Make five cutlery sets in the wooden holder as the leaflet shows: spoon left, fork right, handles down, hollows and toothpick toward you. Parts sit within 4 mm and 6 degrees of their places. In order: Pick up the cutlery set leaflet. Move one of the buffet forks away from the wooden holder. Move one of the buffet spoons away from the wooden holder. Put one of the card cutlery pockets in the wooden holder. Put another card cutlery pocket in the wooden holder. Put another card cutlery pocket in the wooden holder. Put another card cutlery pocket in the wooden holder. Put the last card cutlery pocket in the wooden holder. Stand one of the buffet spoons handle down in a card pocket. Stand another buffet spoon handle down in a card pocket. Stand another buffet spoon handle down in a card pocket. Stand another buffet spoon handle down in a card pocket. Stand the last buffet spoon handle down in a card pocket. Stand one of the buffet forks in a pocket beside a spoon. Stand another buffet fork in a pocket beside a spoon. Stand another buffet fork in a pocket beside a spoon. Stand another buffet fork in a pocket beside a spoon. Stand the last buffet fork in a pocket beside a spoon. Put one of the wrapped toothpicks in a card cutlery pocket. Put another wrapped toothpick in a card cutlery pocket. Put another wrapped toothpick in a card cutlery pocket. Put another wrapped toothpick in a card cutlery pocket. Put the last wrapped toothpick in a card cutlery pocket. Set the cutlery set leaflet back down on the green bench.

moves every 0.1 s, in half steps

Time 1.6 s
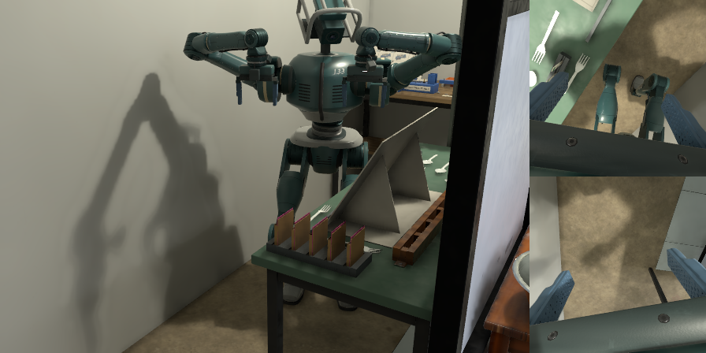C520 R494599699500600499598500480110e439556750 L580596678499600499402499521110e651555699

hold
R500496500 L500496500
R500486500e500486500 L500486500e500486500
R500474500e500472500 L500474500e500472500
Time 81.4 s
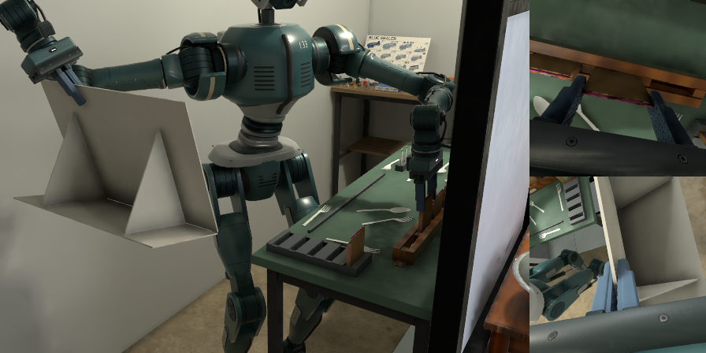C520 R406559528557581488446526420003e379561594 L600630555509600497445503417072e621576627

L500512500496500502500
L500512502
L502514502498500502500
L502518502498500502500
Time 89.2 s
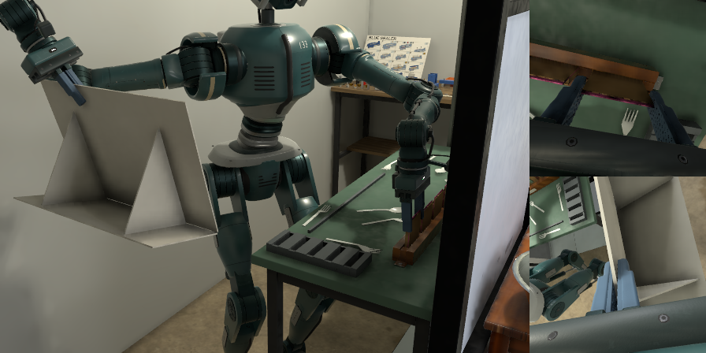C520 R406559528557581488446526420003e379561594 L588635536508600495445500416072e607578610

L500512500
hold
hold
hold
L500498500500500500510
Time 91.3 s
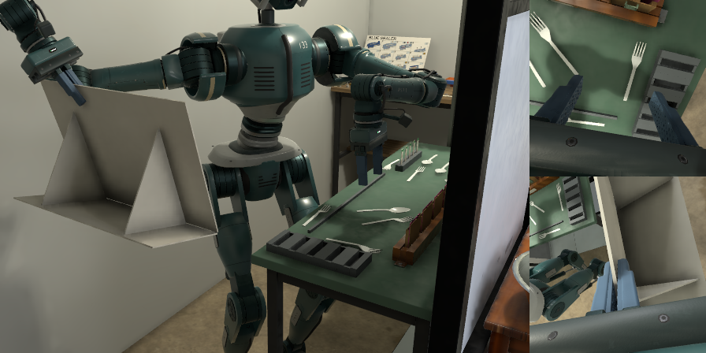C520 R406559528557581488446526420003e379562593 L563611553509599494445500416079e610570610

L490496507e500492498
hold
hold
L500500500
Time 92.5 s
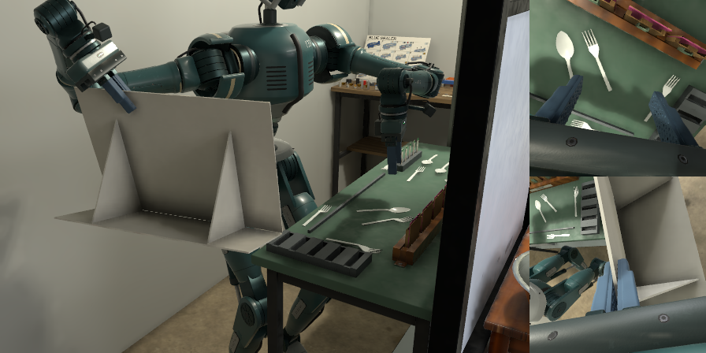C520 R438559510559581502467526409003e395562568 L584611572509600497467500406079e616569636

B500500521
hold
hold
hold
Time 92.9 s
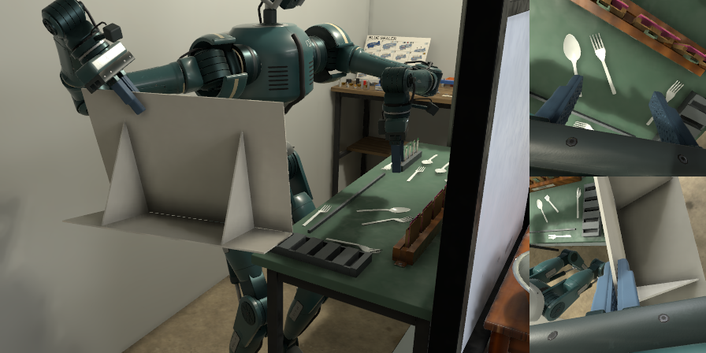C520 R440559508558581503469526409003e398562565 L585611573509600497469500405079e616569640

hold
hold
hold
L500500502
L503504514502496506500
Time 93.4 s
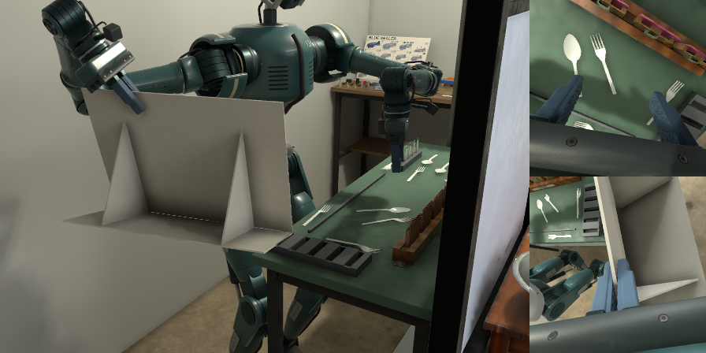C520 R440559508559581503469526409003e398562565 L585611574509600497469500405079e616569640

L508512529503492514500
L511532545505488522500
L513556557504484530460
L512576565506482532460
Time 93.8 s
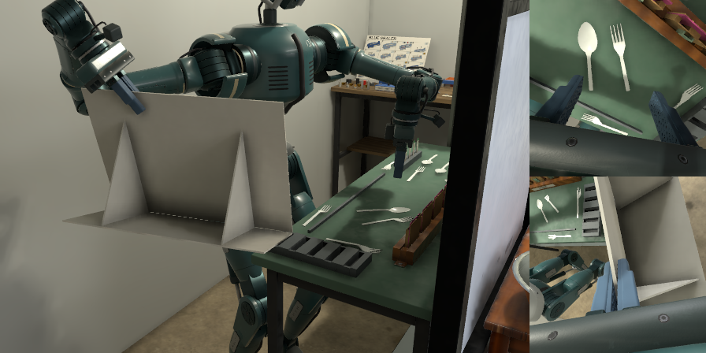C520 R440559508559581503469526409003e398562565 L588620584491600500479498402074e620575651

L512584565506482532460
L507586556506482532463
L501580546506482530500
L496562532505486524500
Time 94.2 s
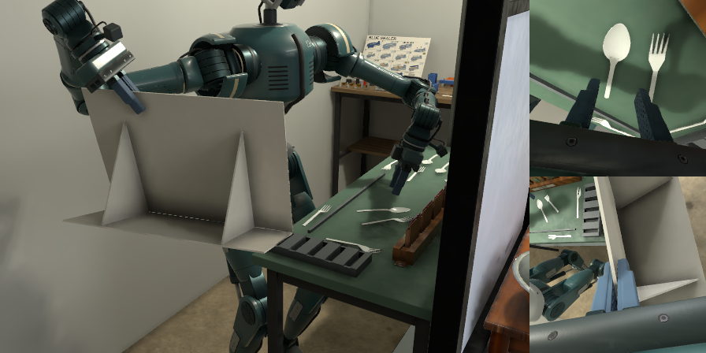C520 R441559508559581503469526409003e398562565 L589638596468595502492500400038e621586667

L495542518503490516500
L498520506502496508500
hold
hold
hold
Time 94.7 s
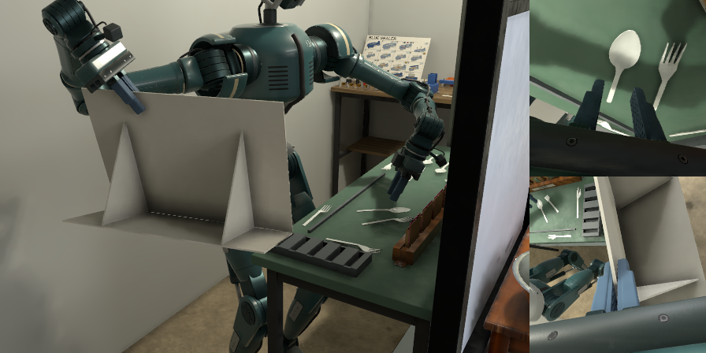C520 R441559508558581503469526409003e398562565 L589642597462593502495500400032e620589670

hold
hold
L498500500
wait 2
L500500500
hold
L500502500500500500488
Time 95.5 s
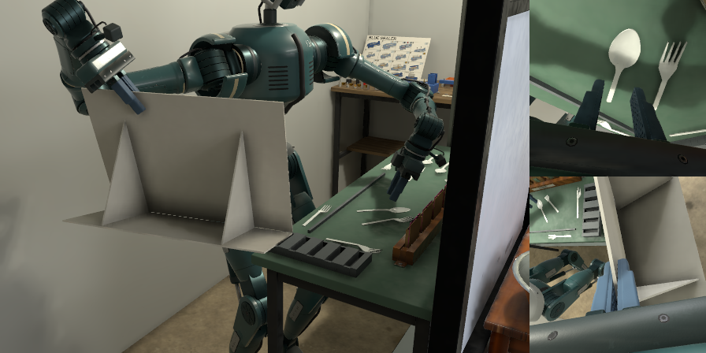C520 R441559508558581503469526409003e398562565 L589642597462593502495500400032e620589670

L496514500
L490528501
L486532501e496508498
L486532503500500500497
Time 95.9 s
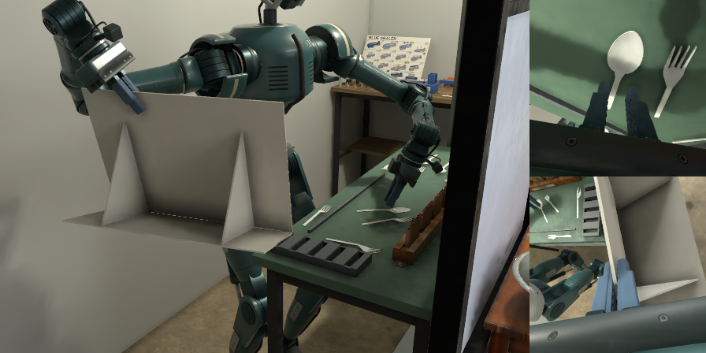C520 R441559508558581503469526409003e398562565 L586648597463593502495500400017e619590669

L490528501
L490524501
L494512500
L498504500
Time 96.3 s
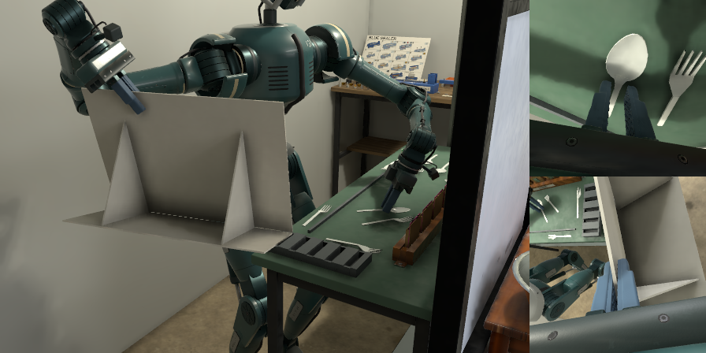C520 R441559508559581503469526409003e398562565 L585652597463593502495500400017e618592669

hold
L500500502500502500483
hold
hold
hold
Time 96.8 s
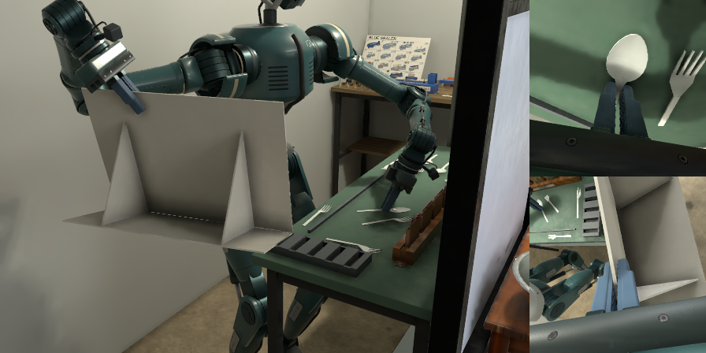C520 R441559508559581503469526409003e398562565 L585652597463593503494500400007e618592669

hold
hold
L500482498498500498500
L500464496496502494500
L499462488495508484500
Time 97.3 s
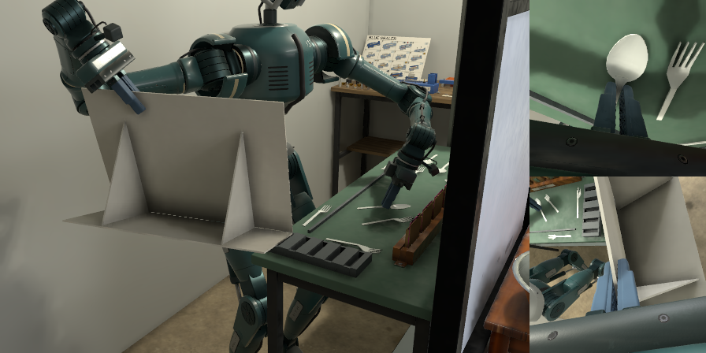C520 R441559508558581503469526409003e398562565 L585648597465594501493499400007e619591669

L495468478493514476500
L490470465492516471500
L491466455490514469500
L489460447490514469500
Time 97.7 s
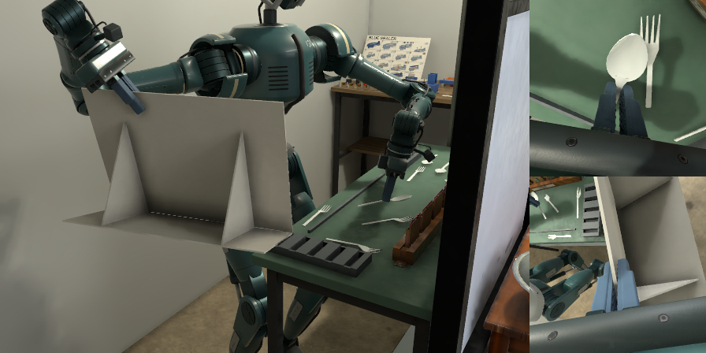C520 R441559508558581503469526409003e398562565 L583641590484599498482496402007e619587661

L487456441490516469500
L488456437490516469500
L488456433490514469500
L488456429490514469500e474464424
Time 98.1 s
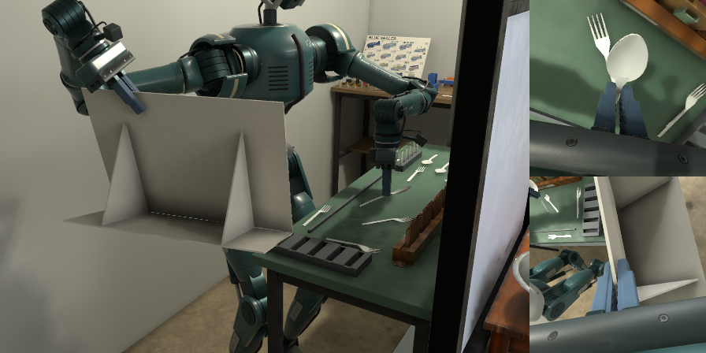C520 R441559508558581503469526409003e398562565 L580631576507599491470494405007e615582645

L490456427490516469500e472458426
L492458429490516469500
L494462434490516469500
L498464438490516469500
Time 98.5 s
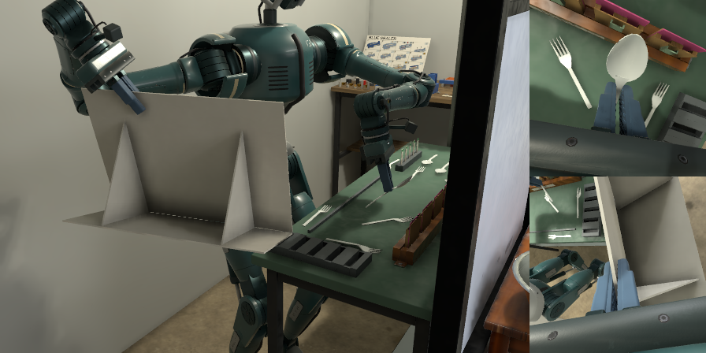C520 R441559508558581503469526409003e398562565 L578622561528594482458495409007e608574630

L501468442490516469500
L505474450490514471500
L508482458490514473500
L514488471491512477500
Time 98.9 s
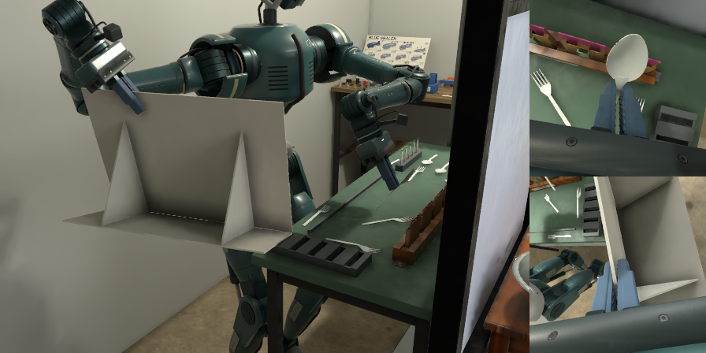C520 R440559508558581503469526409003e398562565 L579617550545585472448499415007e602569623

L513492481495508484500
L509498490
L502500496498502498500
hold
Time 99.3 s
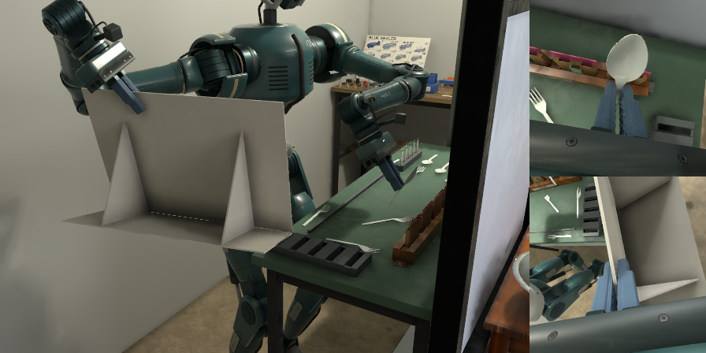C520 R441559508558581503469526409003e398562565 L581616547550580468444501417007e602568622

L500500502500500500500
hold
L504500498496500494500
L508498494491500485500
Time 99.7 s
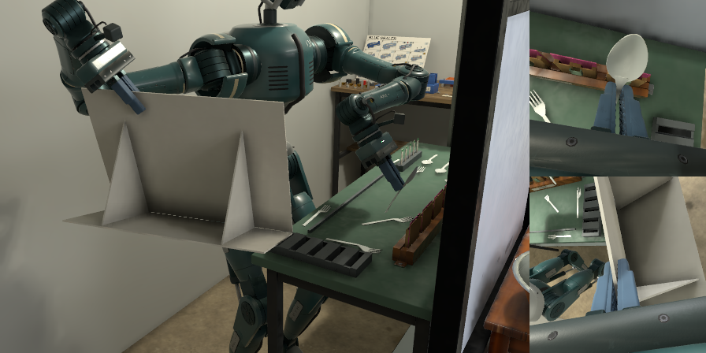C520 R441559508558581503469526409003e398562565 L582616547553578466444502417007e602568622

L513494491485500479500
L515490489483500475500e494492494
L515490489482500473500e492490492
L515490491482500471500
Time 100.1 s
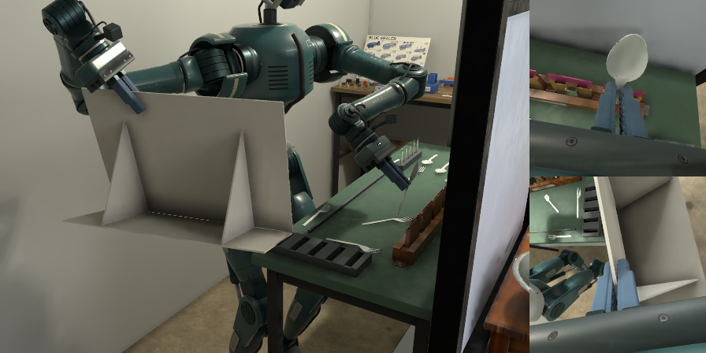C520 R441559508559581503469526409003e398561565 L585614544566562457445501417007e600567620

L515492491482500471500
L515492491483500475500
L519498489487500481500
L519502489493500490500
